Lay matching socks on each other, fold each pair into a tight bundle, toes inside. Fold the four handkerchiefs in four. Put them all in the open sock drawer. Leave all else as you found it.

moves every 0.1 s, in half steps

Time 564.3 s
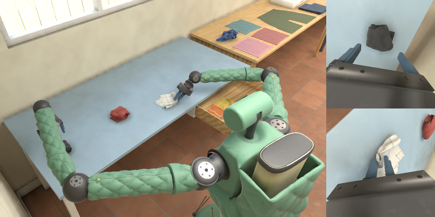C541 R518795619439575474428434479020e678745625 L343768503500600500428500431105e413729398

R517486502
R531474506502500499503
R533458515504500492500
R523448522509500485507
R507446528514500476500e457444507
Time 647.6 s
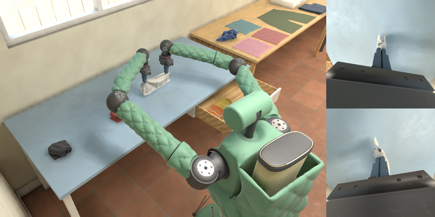C541 R500764663500600501562501422002e621727624 L462764632500600500437500578002e442705506

hold
hold
hold
hold
hold
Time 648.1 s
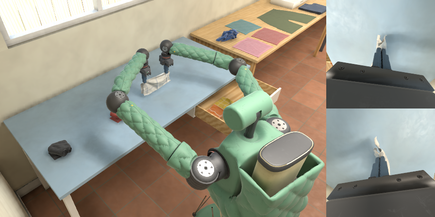C541 R500764663500600501562501422002e621727624 L462765632500600500437500578002e442706506

L500496497
hold
hold
hold
hold
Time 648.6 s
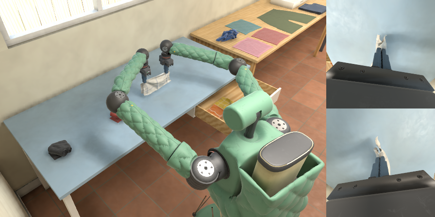C541 R500764662499600501562501422002e621727624 L462764632500600500437500578002e442706506

hold
hold
hold
hold
hold
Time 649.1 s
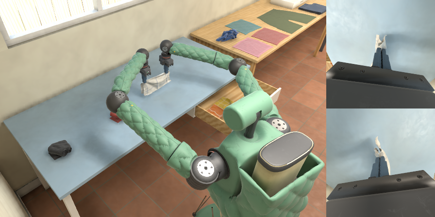C541 R500764662499600501562501422002e621727624 L462764632500600500437500578002e442706506

hold
hold
hold
R503504495 L505506493
R507516489 L508516488
R516526482 L515526480
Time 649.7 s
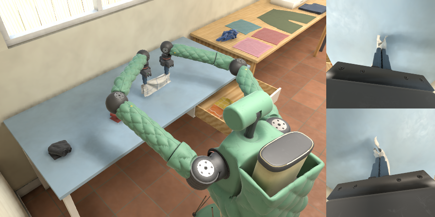C541 R501767661500600501562501422002e622728625 L463767631500600500437500578002e441706505

R523530474 L520528474
R526528469503500503500 L526528469504500502500
R528524465507500505500 L528524465507500505500e489508486
R530520463508500507500 L530520463508500507500e490502485
R530518463508500507500 L528514462508500507500e489504486
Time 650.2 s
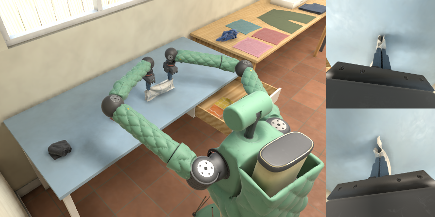C541 R508774653496600506562507422002e633732627 L470774623497600505438494578002e437706499

R529520466509500508500 L527520463509500508500e486506483
R526522469512498511500 L525522467513500510500
R526524469514498512500 L525526467514498512500
R526524469516500513500 L526524469516498513500
R526526469516500513500 L525526467516500513500
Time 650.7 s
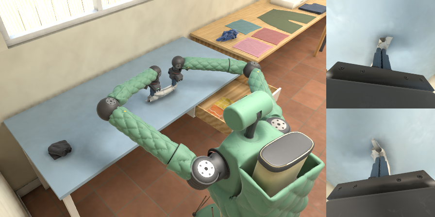C541 R515781645486597518561522424002e647736628 L476781615487598517438478576002e432705492

R526526469516500513500 L525526467516500513500e494502489
R525528470516500513500e538518500 L525528467516500513500e497500493
R523528468516500513500 L525526470516500513500
R523526471516500513500 L522526470516500513500
R523528471516500513500 L522528470516500513500
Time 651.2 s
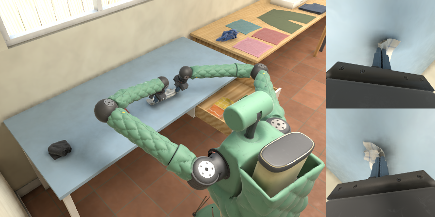C541 R521788638475592531557540428002e659739628 L482789607476592531442461572002e431703487

R523528471516500513500 L522528470516500513500
R525528470514500512500 L525526470514500512500
R526526469514500512500 L525526467513500510500e501510507
R525524470513500510500 L523524468512500508500e502508509
R521520472511500507500 L521520472510500510500
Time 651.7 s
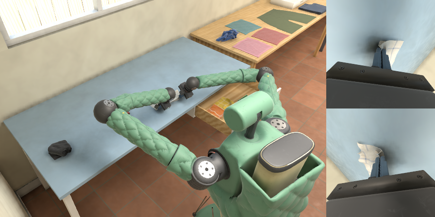C541 R527796630466584542553554434002e669745626 L488796600467585542447447566002e430704486

R515510480507500505500 L514512479508500507500
R507506489 L507506487
R501502494501500502500
hold
hold
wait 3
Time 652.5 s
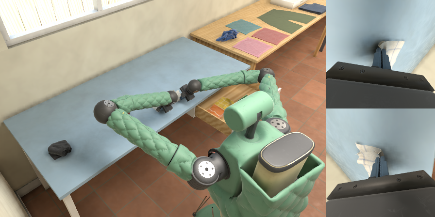C541 R528798629465583544552556435002e672747626 L490797598466583544448445565002e430705486

hold
R497494503502500499516 L497494503501500502516
R495490507 L494492505
Re493498503 L494492505
hold
L500496497
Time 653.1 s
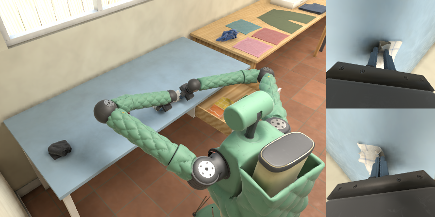C541 R527797630465583544552556436002e671746626 L489796599465583544448444564018e430704486

hold
hold
hold
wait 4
R497496497
hold
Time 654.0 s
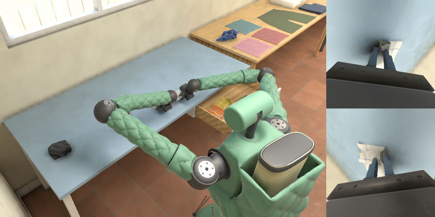C541 R527797630465583544552556436018e671746626 L489796599465583544448444564018e430704486

hold
hold
R508490491 L502492493
R515482483 L508482488
R516466479 L513466482
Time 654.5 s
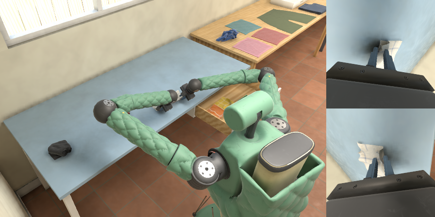C541 R529795628465583544552556436018e672746626 L490794598465583544448444564018e430704486

R512452480500498500503e502482499 L517454476499498498503
R503452485494492492500e493472501 L517456476495492491500
R495462494489484483506 L513462482492484481506e501496492
R486470501485480478500 L510470484488480476500
R478462508485478478504 L509464485490480475504
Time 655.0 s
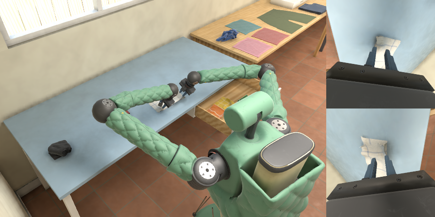C541 R528785626470589533565545438028e670738626 L493785593472589535434455561028e430699482

R476468509485478478500 L512468483490482475500
R473470511486478480503 L510468484488480476503
R472472513486476480500 L510472490488478476500
R472480513488476482503 L508482494491478479503
R470488511489474483500 L506490498493476482500e500510510
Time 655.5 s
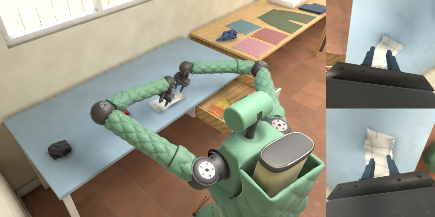C541 R521779630481597517583525450034e659733627 L496779591486596523417476550034e428700479

R469492509491472489503 L506494501496472485503
R468494511491470492500 L508494504497470487500
R466494512491468492503 L512494508497470490503
R462494513491468489500 L514494512497470490500
R459494513492468491504 L516494513497470490504
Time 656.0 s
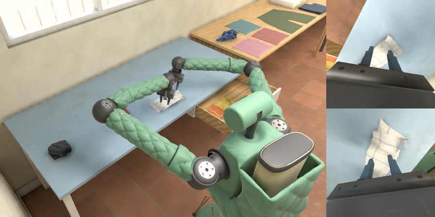C541 R512778634488599504595513473044e646733628 L498778593491598517405487527044e430700483

R458496511492470491500 L514494514497468490500e512504531
R459494510492470491503 L517496515497468490503e514504533
R462494507492470491500 L518496516497470490500e512508531
R467496506491468492503 L518496516498470488503e511514530
R471496503491468492500 L517494517498470488500e510512528
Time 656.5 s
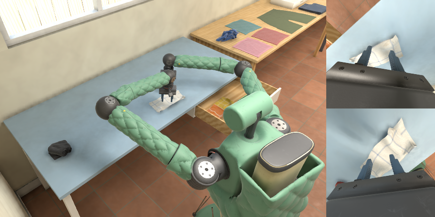C541 R502778636496600493600504500050e631733627 L502778597496599512400496499050e433700488

R478494498492470491500 L515496516497470490500e510512528
R479496494495468494500 L515498516499470493500e514508530
R481498492497468497505 L512500518500468497505
R481500489499466498500 L510500522503466500500
R483502488499466498500 L510502525503466500500
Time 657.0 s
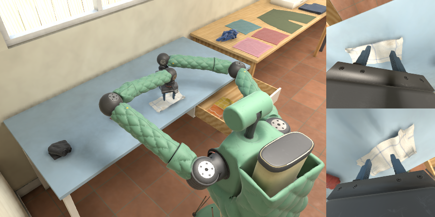C541 R497778635503599489596500529055e621733625 L505778603497599511404500471055e436699493

R482506487499466498500 L507504528503466500500
R482506487499466498504 L504506527501466502504
R485508484497466500500 L503508529501466502500e524498537
R487508484497468500500 L501508527503468500500e522502534
R490506485500474500500 L500506523503472500500
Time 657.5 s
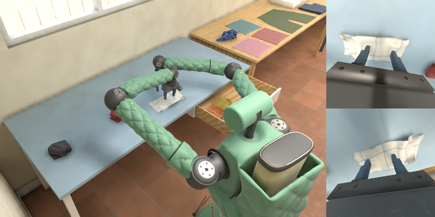C541 R493780632507599489584500554059e614735624 L506780610493599511416500446059e441697500

R493504488500480500500 L501504514501480502500
R497500493 L501500507501490502500
hold
R500496497500500500500
hold
R502498499
